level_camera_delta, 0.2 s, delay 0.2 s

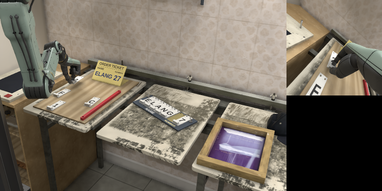R -392 737 1600, 3 100 4, 43 -5 90, 0, tips 19 43 148, 21 70 150, 8 54 76, -13 51 68. Base. Camera 800, 1 46 89, 100 -1 0

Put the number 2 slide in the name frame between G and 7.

R564478459500507501500t500506498i501494498m500500500r500500500 B500500500
